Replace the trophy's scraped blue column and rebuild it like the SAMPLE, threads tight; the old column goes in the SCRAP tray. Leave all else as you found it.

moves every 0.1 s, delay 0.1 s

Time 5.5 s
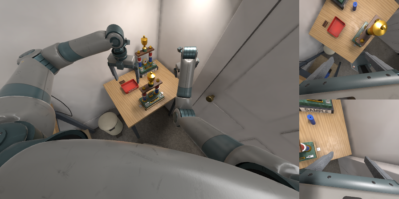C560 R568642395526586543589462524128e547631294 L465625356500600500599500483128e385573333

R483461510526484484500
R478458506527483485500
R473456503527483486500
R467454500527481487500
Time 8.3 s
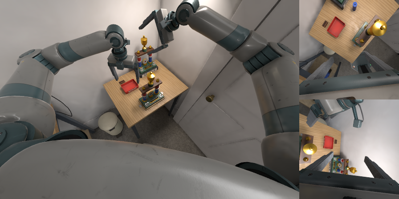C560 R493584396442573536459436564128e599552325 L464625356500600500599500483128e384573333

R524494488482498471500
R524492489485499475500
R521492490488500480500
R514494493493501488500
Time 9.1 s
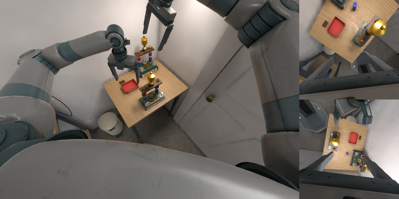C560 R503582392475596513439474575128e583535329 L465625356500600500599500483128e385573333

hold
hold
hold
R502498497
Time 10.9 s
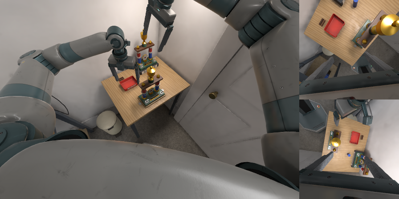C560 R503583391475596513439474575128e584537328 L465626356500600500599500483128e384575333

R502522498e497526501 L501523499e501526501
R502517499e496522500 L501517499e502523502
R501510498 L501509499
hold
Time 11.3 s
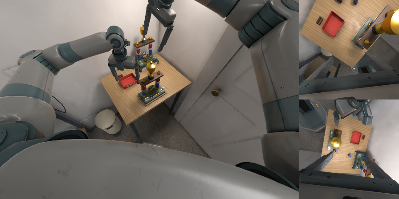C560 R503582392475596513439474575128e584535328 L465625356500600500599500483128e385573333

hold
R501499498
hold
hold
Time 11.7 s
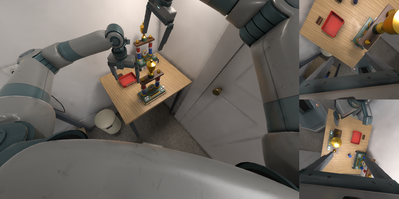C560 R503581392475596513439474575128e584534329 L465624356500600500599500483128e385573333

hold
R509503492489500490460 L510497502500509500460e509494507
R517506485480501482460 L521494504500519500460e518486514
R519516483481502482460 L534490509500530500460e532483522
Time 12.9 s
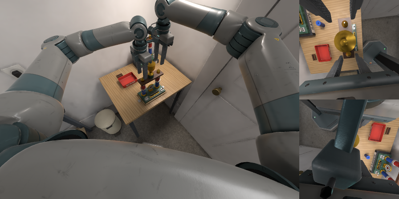C560 R516614384499600499441500581050e582549330 L489621364499600500559500419050e407567346

R503519497
hold
R501501499 L501499498500500500500
hold
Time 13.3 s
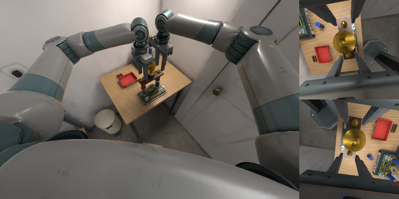C560 R517621383500600500442500581050e583551330 L489622364500600500558500419050e407567346

hold
hold
R499505499500512500486 L499505500500512500486
R497511499500525500500 L498511500500525500500
R497515499500535500500 L498515500500535500500
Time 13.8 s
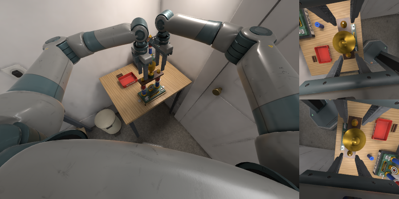C560 R517622383500600500444500583037e583552330 L489622364500600500556500417044e407567345

R498515499500539500500e494510501 L499515500500539500500
R500514499500540500500e497507500 L500514499500540500500
R501513499500540500500 L500514499500540500500
R501513498500540500500 L500513499500539500500
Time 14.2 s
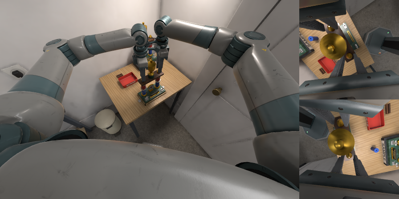C560 R516628383500600500490500599036e582555330 L488628364500600500510500401036e406570345

R501512498500537500500 L500512499500537500500
R501509498500526500500 L500508499500526500500
R501504499500514500464 L501504499500514500464
hold
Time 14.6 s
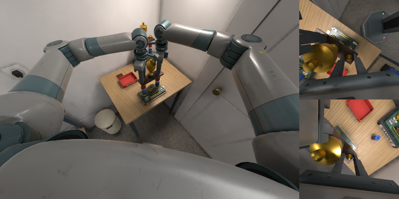C560 R516632383500600499526501596036e582558330 L488632364500600500474500404036e406570344

hold
hold
hold
hold
R500499498500478500500 L501499499501478500500e501501500
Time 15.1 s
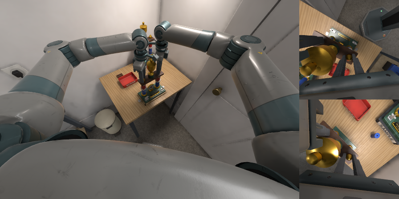C560 R516632383500600499530501595026e582558330 L488632364499600499470499405026e406570345

R500499498500455500500 L501499499501455500500
R500499498500437500500 L501499499501437500500
R501499498500432500500e497498501 L501499499500432500500
R501499498500432500500 L501499499501431500500
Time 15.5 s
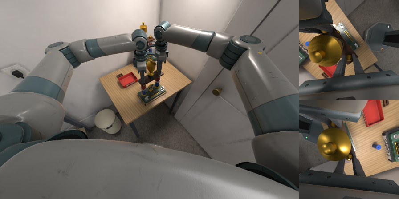C560 R516632383500600500481500598026e582558330 L488632364500600500518500402025e406571344

R501499498500432501500 L501499499501431500500e502508499
R501499498500432501500 L501499499501432500500
R501499498500431501500 L501499499501432500500
R501499498500431500500e497498501 L501499499501432500500
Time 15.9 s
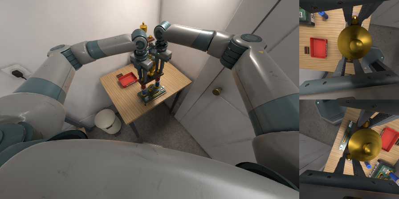C560 R516632383500600500411500546026e582557330 L488632364500600500589500454025e407575343

R501499498500439500500 L501499499501439500500e502506499
R500499498500477500500 L501499499500476500500e501488503
R500499498500521500510 L501499499500520500510
R500499498500553500508 L501499499500553500508
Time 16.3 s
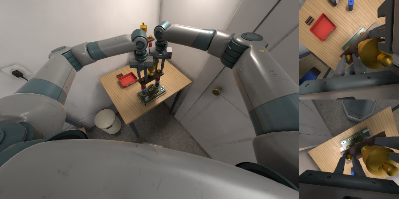C560 R516632383500600500400500510036e582556330 L488632364500600500600500490035e406574344

R501499499500567500500 L500499499500567500500
R501499499500570500500 L500499499500570500500
R501498499500570500500e498502500 L500498499500570500500e501489503
R501498499500570500500 L501499499500570500500
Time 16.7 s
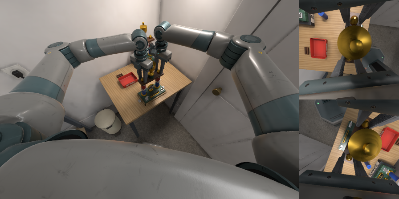C560 R516632383500600499430500571034e582558330 L488632364500600500570500429033e406571344

R501498499500570500500 L501499499501570500500
R501499499500570500500e498503500 L500499499501570500500
R501499499500570499500 L500499499500570500500
R501499498500546499466 L501499498500546500466
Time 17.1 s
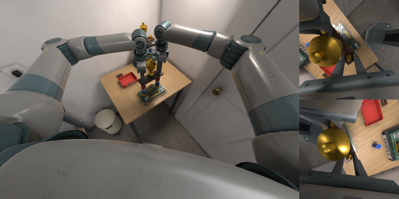C560 R516632383500600500504500600034e582558330 L488632364500600500496500400033e406568345

R500499498500502500500 L501499498500502500500
R500499498500461500500e498500500 L501498498500461500500
R500499498500438500500 L501498499500438500500
R500499498500431500500 L501498499501431500500e503506500
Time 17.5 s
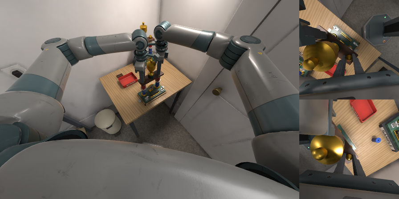C560 R516632383500600500505500600026e582558329 L488632364500600500495500400026e406568345

R500499498500430501500e499498500 L501498499500430500500
R501499498500430501500 L501498499500430500500
R501499498500430501500 L501498499500430500500
R501499498500430500500 L501498499500430500500
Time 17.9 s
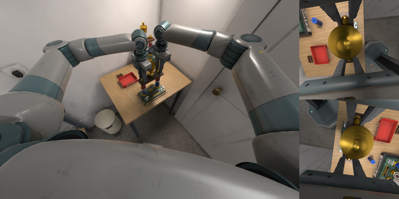C560 R516632383500600500431500572026e582557330 L488633364500600500569500428026e406570344

R500499498500430500500e498500500 L501498499500430500500
R500499498500437500500 L501498499500437500500
R500499498500475500500 L501498499500475500500
R500499498500519500510e496502501 L501498499500519501510
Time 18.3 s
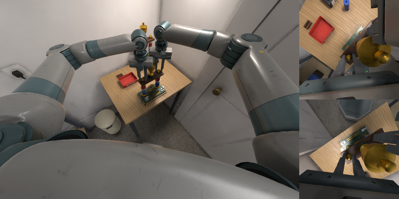C560 R516632383500600500400500501026e582557330 L488632364500600500600500499026e406574344

R500499498500553500508 L501498499500553501508
R500499498500567500500e497501501 L501499499500567500500e501488503
R501499499500570500500 L500500498500570500500
R501499499500571500500 L500499499500570500500
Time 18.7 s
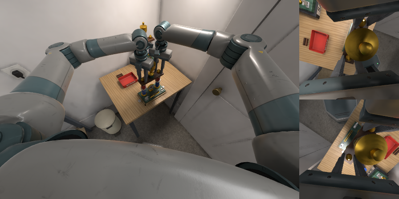C560 R516632383500600500422500563034e582557330 L488632364500600500578500437034e406570344

R501499499500570500500e498503500 L500499498500570500500
R501499499500570500500 L501499499500570500500
R502499499500570500500 L500499499500570500500
R501499499500570500500e498502500 L501499499500570500500
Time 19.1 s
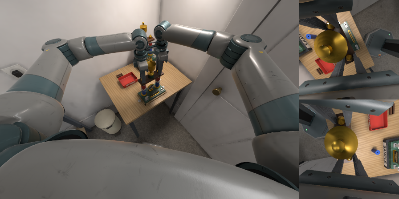C560 R516632383500600500494500600034e582557330 L488632364500600500506500400034e406568345

R501499498500546500466 L501499498500546500466
R500499498500502500500 L501499498500502500500
R501499498500461500500 L501499499501461500500e501502500
R501499498500438500500 L501499499501438500500
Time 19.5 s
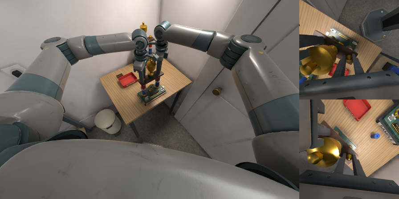C560 R516632383500600500515500599026e582557330 L488632364500600500486500401025e406567345

R501499498500431500500 L501499499500431500500
R501499498500430500500e498499500 L501499499500430500500
R501499498500430500500 L501499499500430500500
R500499498500430500500 L501499499500430500500
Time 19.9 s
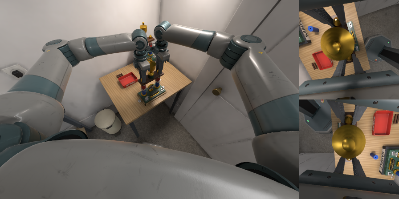C560 R516632383500600500447500585026e582558330 L488632364500600500553500415025e406569344

R500499498500430500500 L501499499500430500500
R500499498500430500500e498499500 L501499499500430500500
R500499498500437500500 L501499499500437500500
R500499498500475500500 L501499499500475500500e502501501
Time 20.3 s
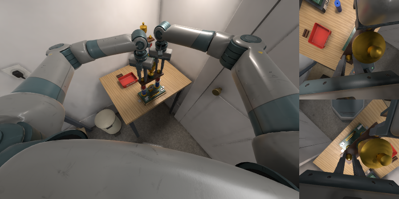C560 R516632383500600500401500510026e582557330 L488632364500600500600500490025e406574344

R500499498500519500510 L501499499500520500510
R500499498500553500508e496503501 L501499499500554500508
R501499499500567500500 L501499499500567500500
R501499499500570500500e498500500 L500498498500570500500
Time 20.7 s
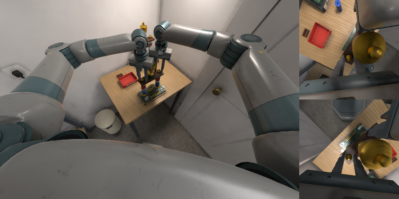C560 R516632383500600500407500537034e582557330 L488632364500600500593500463033e406572344

R501499499500570500500 L500499498500570500500
R501499499500570500500 L500499498500570500500
R501499499500570500500e498504500 L501499499501570500500
R501499499500570500500 L501499499501570500500
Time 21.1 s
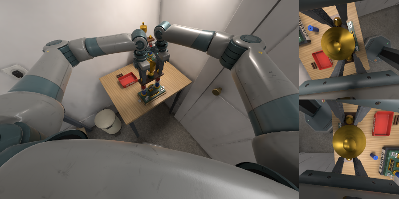C560 R516632383500600500473500596034e582558330 L488632364500600500526500404033e406569345

R501499499500570500500e497501501 L501499499501570500500
R501499498500546500466 L501499499500546500466
R501499498500503500500 L500499498500503500500e502498501
R501498498500463500500 L500498499500462500500e503500501
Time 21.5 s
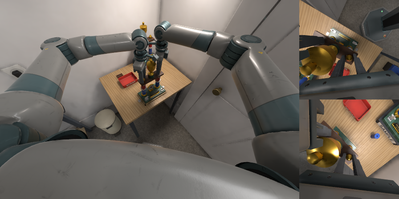C560 R516632383500600500531500595026e582558330 L488632364500600500468500405026e405567345

R501498498500440500500 L500498499500440500500
R501498498500433500500 L500498499500433500500
R501498498500432500500 L500498499500432500500
R501498498500432500500e498498500 L500498499500431500500
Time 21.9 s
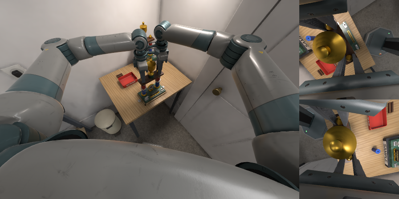C560 R516632383500600500458500591026e582557329 L488632364500600500542500409026e405569344

R501498498500432500500 L501498499500431500500
R501498498500431500500 L501498499500432500500
R501498499500431500500 L501498498500432500500
R501498499500444500500e498499500 L501498498500444500500
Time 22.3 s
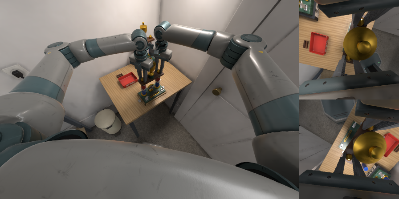C560 R516632383500600500409500542026e582557330 L488632364500600500591500458026e406571344

R500498499500465500500 L501498498500465500500
hold
hold
L501498498500499500500
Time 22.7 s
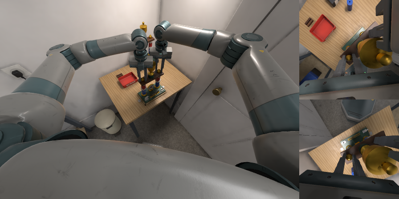C560 R516632383500600500400500502026e582556330 L488632364500600500600500497026e406574344

hold
hold
R500498499500523500500 L501498498500522500500e502494502
R500498499500545500510 L501498498500545500510
R500498499500563500508 L501498498500563500508
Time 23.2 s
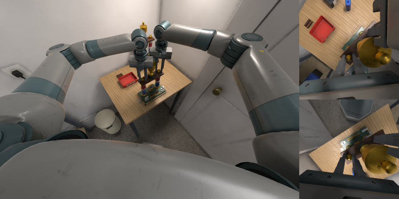C560 R516632383500600500402500522032e582556330 L488632364500600500597500477036e406572344

R501498498500568500500e498503500 L500498499500567501500
R501500498500569500500 L500499499500568501500
R501500499500568500500 L500500499500568500500
R501500499500568500500e497501501 L501500499500568500500
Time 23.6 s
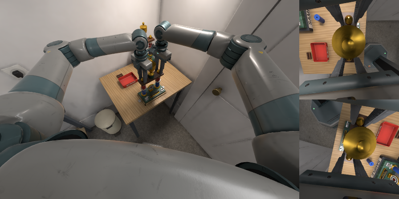C560 R516632383500600500448500585034e582558330 L488632364500600500552500415034e406570345

R501499499500568500500 L500499499500568500500e500492502
R500498498500568499500 L500498499500568500500
R501498498500561500466 L501498499500561500466
R500499498500523500500 L501499499500523500500
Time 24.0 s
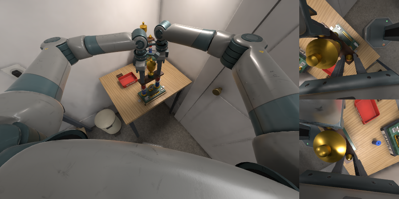C560 R516632383500600500523500597034e582557330 L488632364500600500477500403028e406567345

R501499499500480500500 L501499499500480500500
R501499499500447500500 L501499499500447500500
R501499499500434500500e497498501 L501499499500434500500e501506499
R501499498500431500500 L501499499500430500500
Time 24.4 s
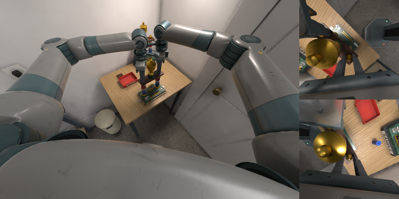C560 R516632383500600499495501600026e582558330 L488632364500600500505500400025e406568345

R501499498500430500500 L501499499500429500500
R501499498500430500500 L501499499500429500500
R501499498500430501500e498498501 L501499499500430500500
R501499499500430501500 L501499499500430500500
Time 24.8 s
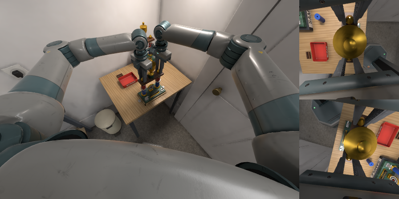C560 R516632383500600500424501565026e582557330 L488632364500600500577500436025e406570344

R501499499500429501500 L501499499500430501500e504507500
R500499499500454500500 L501499499500454501500
R500499499500498500500 L501499499500498500500
R500499499500539500510 L501499499500539500510
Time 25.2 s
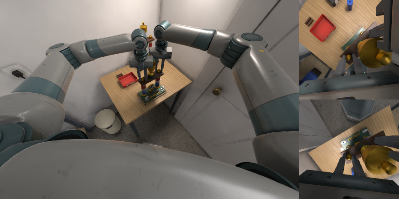C560 R516632383500600500400500501026e582556330 L488632364500600500600500499025e406573344

R500499499500562500508e499502499 L501499499500562500508
R501499498500569500500 L501499499500569501500
R501499498500570500500 L500499498500570501500
R501499498500570500500e497502501 L500499498500570500500
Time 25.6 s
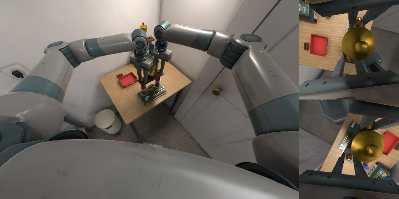C560 R516632383500600499423500563034e582557330 L488632364500600500577500437033e406571344

R501499499500570500500 L501499498500570500500
R501498499501570500500 L500499499500570500500e500490502
R501498499500570500500 L500499499500570500500
R501499498500563500466 L501498499500563500466
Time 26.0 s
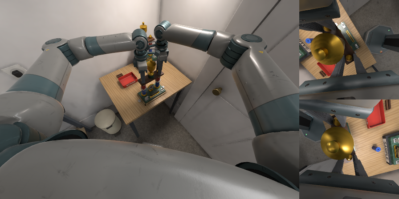C560 R516632383500600500504500600034e582557330 L488632364500600500496500400033e406567345

R501499498500525500500 L501499498500525500500
R500499498500480500500e496500501 L501498499500481500500
R500499498500446500500 L501498499501447500500
R500499498500433500500 L501498499501433500500
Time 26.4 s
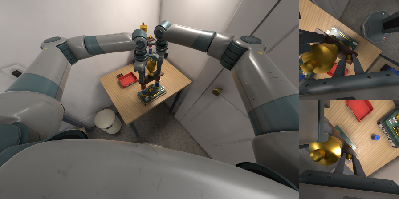C560 R516632383500600500505500600026e582558329 L488632364500600500494500400025e406568345

R500499498500431500500e496499501 L501498499501430500500
R500499498500430500500 L501498499501430500500e503507500
R500499498500430500500 L501498499501430500500
R500499498500430500500 L501498499500430500500
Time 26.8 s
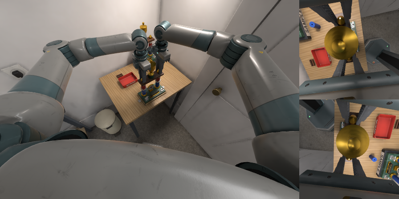C560 R516632383500600500438500579026e582557330 L488632364500600500562500421025e406570344

R500499498500430500500e496500501 L501498499500430500500
R500499498500430500500 L501498499500430500500
R500499498500454500500
R500499498500498500500 L501498499500498500500
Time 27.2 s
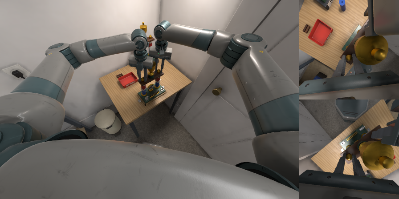C560 R516632383500600500400500503026e582557330 L488632364500600500600500497025e406573344

R500499498500539500510e498501500 L501498499500539500510e501493502
R500499498500562500508 L501498499500562500508
R501499498500569500500 L501498499500569500500
R501499499500570500500e498502500 L500499498500570500500
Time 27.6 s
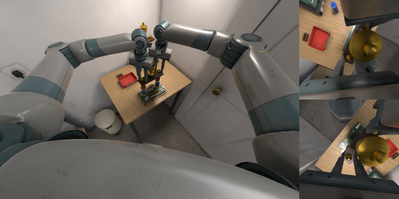C560 R516632383500600500411500546034e582557330 L488632364500600500589500454033e406572344

R502499499500570500500 L500500498500570500500
R501499499500570500500 L500499499501570500500
R501499499500570500500e497502500 L500499499501570500500e500491502
R501499498500570500500 L501499499501570500500
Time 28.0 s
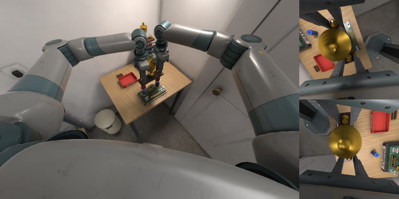C560 R516632383500600500473500596034e582557330 L488632364500600500527500404033e406569344

R501499499500563500466 L501499499500563500466
R501499498500525500500 L501499498500525500500
R501499498500481500500e497499501 L501499499500481500500
R501499498500447500500 L501499499500447500500
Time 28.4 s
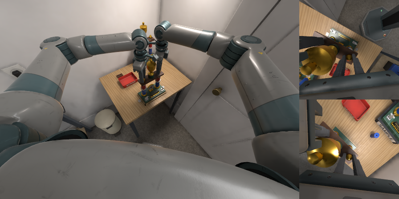C560 R516632383500600500529500596026e582558330 L488632364500600500471500404025e405567345

R501499498500433500500 L501499499500433500500e503506500
R501499498500430500500 L501499499500430500500
R501499498500430500500 L501499499500430500500
R501499498500430500500e496500501 L501499499500430500500
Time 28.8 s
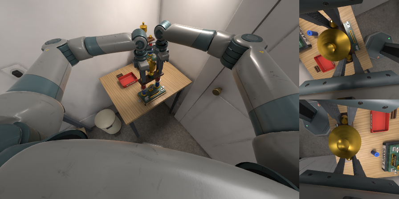C560 R516632383500600500456500590026e582557330 L488632364500600500544500410025e406568345

R500499499500430500500 L501499499500430500500
R500499499500430500500 L501499499500430500500
R500499499500430500500e496498501 L501499499500430500500
hold
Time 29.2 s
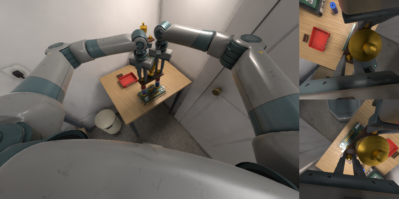C560 R516632383500600500404500529026e582557330 L488632364500600500596500471025e406572344

R500499499500497500500 L501499499500497500500e503497502
R500499499500537500510 L501499499500537500510
R500499499500560500508 L501499499500560500508
R501499499500567500500 L500499499500567501500
